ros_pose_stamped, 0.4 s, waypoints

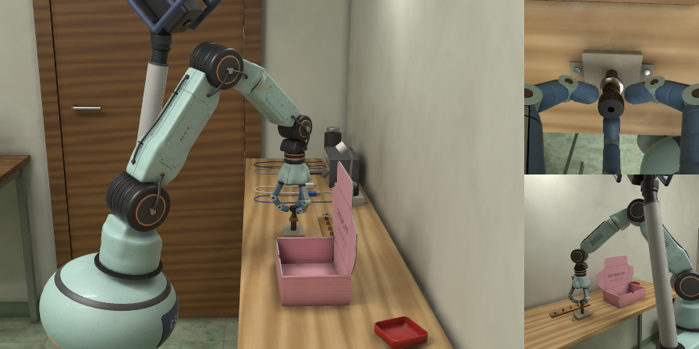R 321 345 76, 0 1 -100, -38 -92 -1, 29, tips 0 -22 132, 19 11 132, -19 11 133. Base. Camera 394 -1421 681, -9 96 -27, 100 9 0
pose: {position: {x: 0.3212, y: 0.3452, z: 0.0761}, orientation: {x: -0.981, y: 0.194, z: -0.001, w: 0.006}}
gripper: {position: 0.0288}
thumb: {thumb_x: 0.0000, thumb_y: -0.0225, thumb_z: 0.1325}
index: {index_x: 0.0193, index_y: 0.0113, index_z: 0.1324}
middle: {middle_x: -0.0194, middle_y: 0.0111, middle_z: 0.1328}
base: {forward: 0.0000, left: 0.0000, turn_left: 0.000}

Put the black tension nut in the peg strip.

pose: {position: {x: 0.3211, y: 0.3452, z: 0.0756}, orientation: {x: -0.985, y: 0.170, z: -0.001, w: 0.006}}
gripper: {position: 0.0181}
thumb: {thumb_x: 0.0000, thumb_y: -0.0175, thumb_z: 0.1325}
index: {index_x: 0.0130, index_y: 0.0071, index_z: 0.1325}
middle: {middle_x: -0.0167, middle_y: 0.0096, middle_z: 0.1320}
base: {forward: -0.0001, left: 0.0000, turn_left: 0.000}
